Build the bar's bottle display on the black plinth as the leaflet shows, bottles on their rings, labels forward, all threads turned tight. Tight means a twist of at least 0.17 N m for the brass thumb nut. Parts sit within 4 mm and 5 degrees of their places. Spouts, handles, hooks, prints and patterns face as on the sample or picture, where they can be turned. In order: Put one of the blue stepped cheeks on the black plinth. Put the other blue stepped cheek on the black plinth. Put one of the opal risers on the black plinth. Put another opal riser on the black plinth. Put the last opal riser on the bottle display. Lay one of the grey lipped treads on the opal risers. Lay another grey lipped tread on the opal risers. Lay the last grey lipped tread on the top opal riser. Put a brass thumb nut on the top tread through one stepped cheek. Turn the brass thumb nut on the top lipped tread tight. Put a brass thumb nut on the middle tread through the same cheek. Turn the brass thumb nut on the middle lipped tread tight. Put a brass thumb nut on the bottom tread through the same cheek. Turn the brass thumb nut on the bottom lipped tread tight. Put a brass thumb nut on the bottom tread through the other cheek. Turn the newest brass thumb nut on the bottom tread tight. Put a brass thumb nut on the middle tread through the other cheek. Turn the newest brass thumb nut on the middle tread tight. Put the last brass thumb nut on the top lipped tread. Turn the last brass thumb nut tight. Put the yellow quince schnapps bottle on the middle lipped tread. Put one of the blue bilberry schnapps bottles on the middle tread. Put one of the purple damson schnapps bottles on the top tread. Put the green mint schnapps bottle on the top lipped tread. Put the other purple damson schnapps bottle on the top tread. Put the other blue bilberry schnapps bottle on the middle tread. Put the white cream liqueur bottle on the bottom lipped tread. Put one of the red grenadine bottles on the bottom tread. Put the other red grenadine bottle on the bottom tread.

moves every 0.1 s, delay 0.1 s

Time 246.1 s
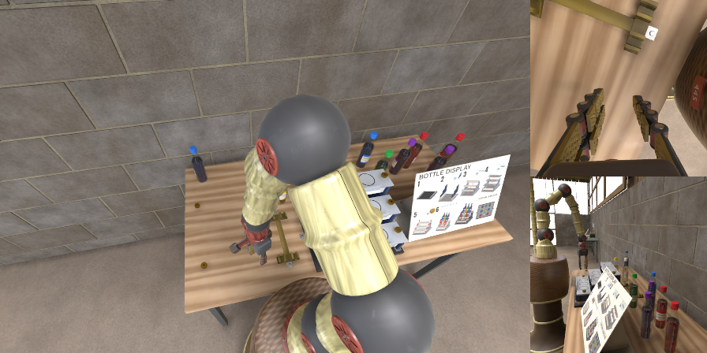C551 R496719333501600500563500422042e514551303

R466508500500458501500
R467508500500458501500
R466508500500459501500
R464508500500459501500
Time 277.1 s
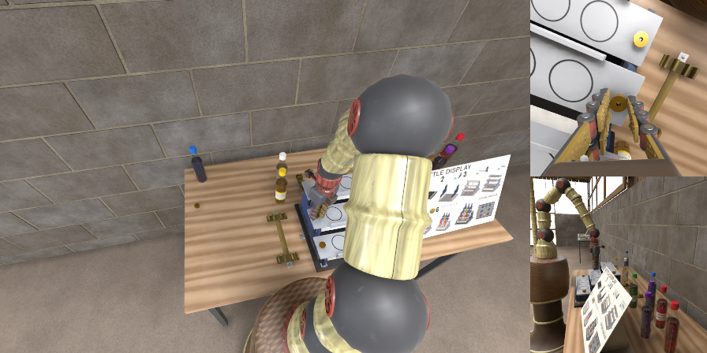C551 R552703368500600500414500450023e544547308

R500498499500539500500
R500498498500516500500
hold
hold
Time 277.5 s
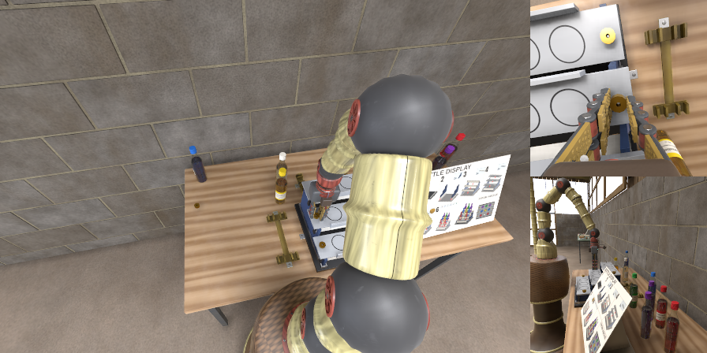C551 R552703368500600500400500493022e543547308

R499498498500501500512
hold
hold
hold
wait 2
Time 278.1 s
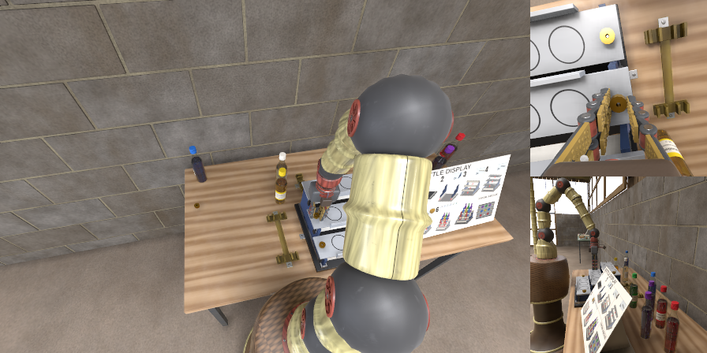C551 R552703368500600500400500493025e543547308

hold
hold
R500497499
R500492498
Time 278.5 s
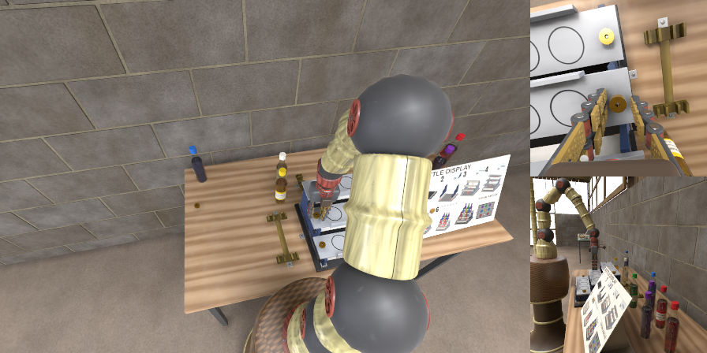C551 R552703368500600500400500494034e543547309

R499485497500499500500
R495480494500497500500
R488479491500493500508
R474485487500486500500
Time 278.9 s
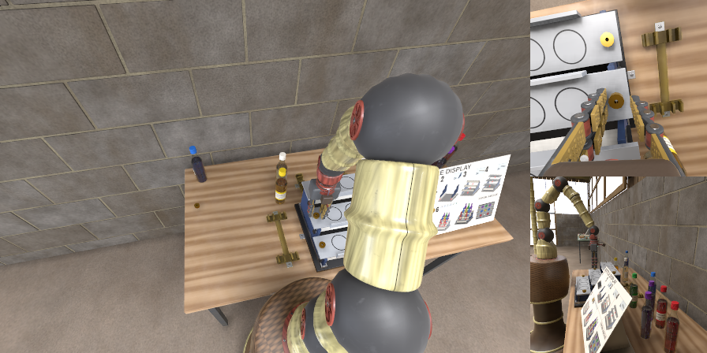C551 R550697367500600500400500491034e542545304

R461494486500479500500
R452503492499471500500
R449508499499466500500
R450512505500463501500
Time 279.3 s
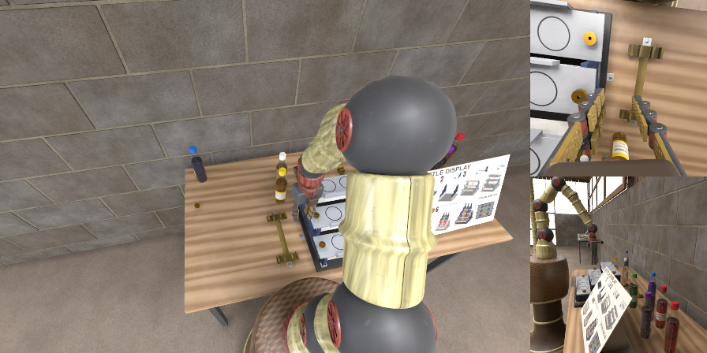C551 R534695363501600500410501457042e537542300

R452513508500462501500
R455513509500461501500
R457513512500461501500
R459513513500460501500
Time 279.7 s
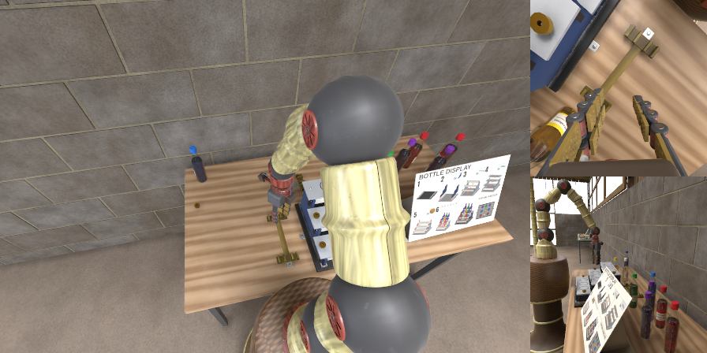C551 R514701366502600500446501416042e529546306

R460513514499460501500
R461512514500460502500
R461512515500460502500
R462512515500459501500
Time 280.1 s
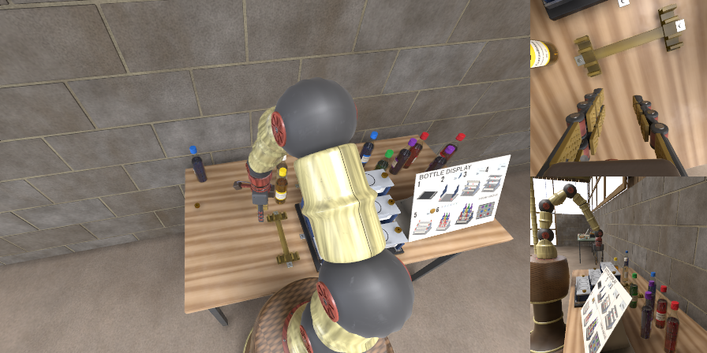C551 R497707372501600500501500400042e520551314

R463512515500459501500
R463512515500459501500
R463512516500460501500
R463512516500460501500
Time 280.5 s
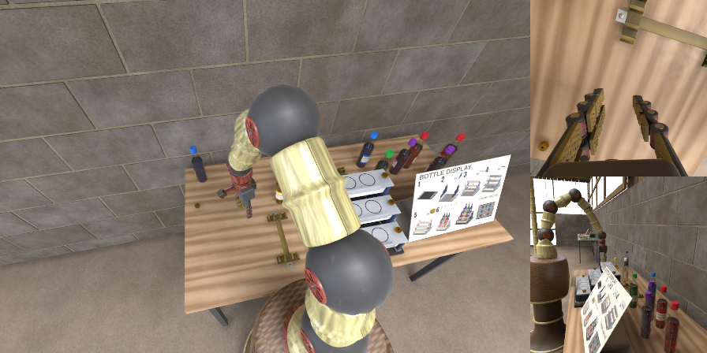C551 R481712378501600499557499418042e511558321

R463512517500460501500
R463512517501460501500
R462512517501460501500
R461512516500461501500
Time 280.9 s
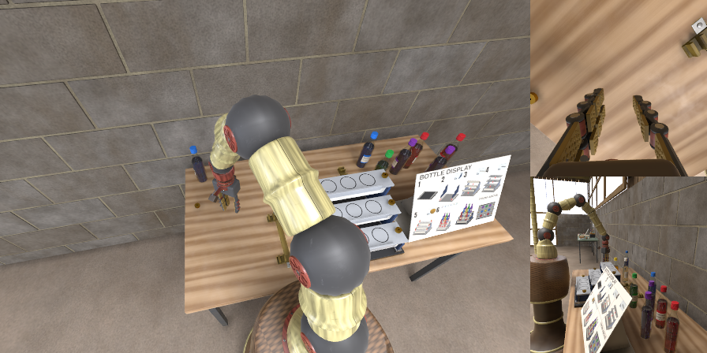C551 R465718385501600500593499464042e501566328

R459512517500461501500
R458514518500462501500
R456514518500463501500
R455514517501465501500
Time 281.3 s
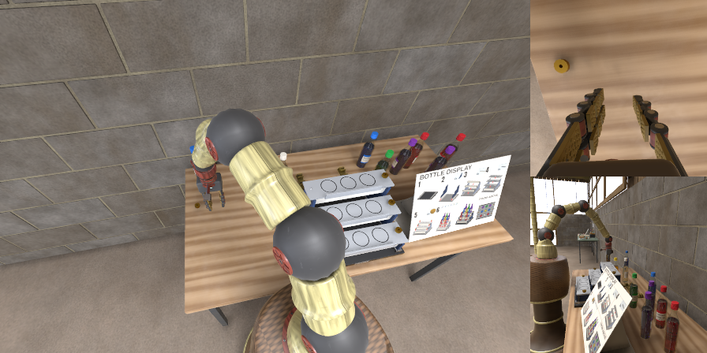C551 R445725394501600499596499527042e488580335

R455513516501468501500
R460512513501474501500
R467509511500481501500
R478506507500488501500
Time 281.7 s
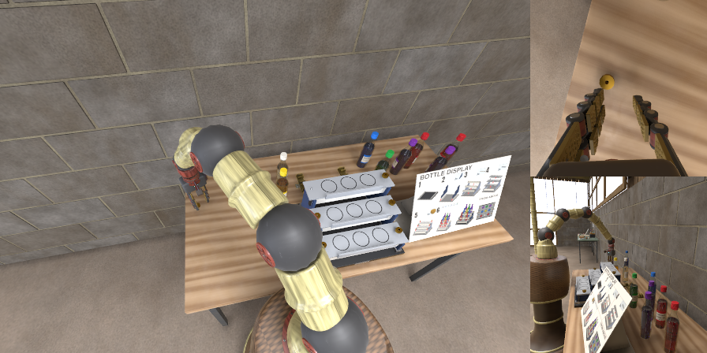C551 R429731399502600500580499559042e480589338

R487502505501493501500
R495500502
hold
R501498499500500501500
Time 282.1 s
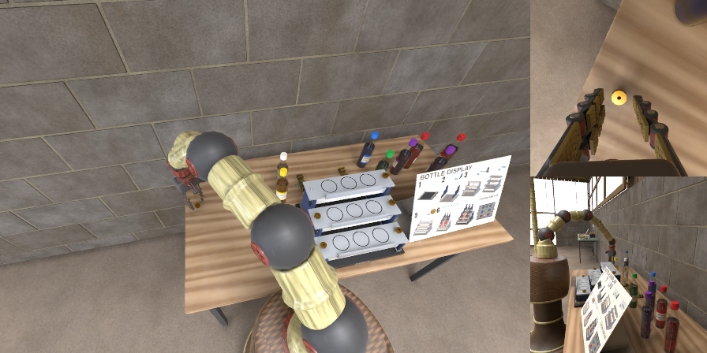C551 R424732400501600500575499567042e476595339

hold
hold
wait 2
R502498500
R503497500
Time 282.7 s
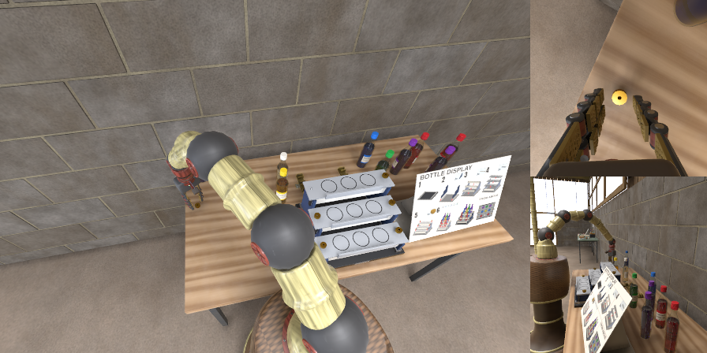C551 R424732400501600500575500567042e476594339

hold
R502498500
hold
hold
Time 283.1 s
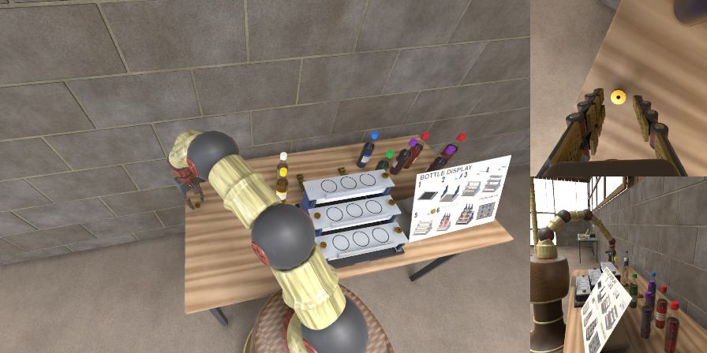C551 R424732401501600500575500567042e476594339

R501502500
R501507500500500501500
R501511500
R501511500
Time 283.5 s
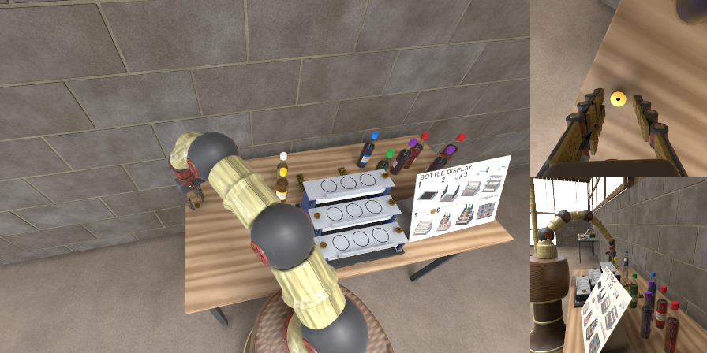C551 R424735401500600500575500567042e476596340

R501510499
R501507499
R501503499
hold
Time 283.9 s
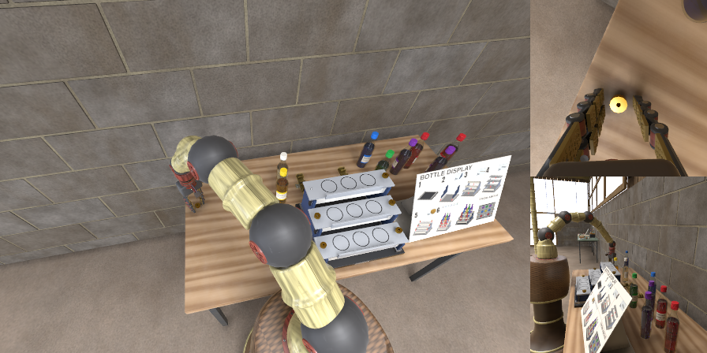C551 R424739401500600500575500567042e475599340

hold
R501497500500500500470
hold
hold
hold
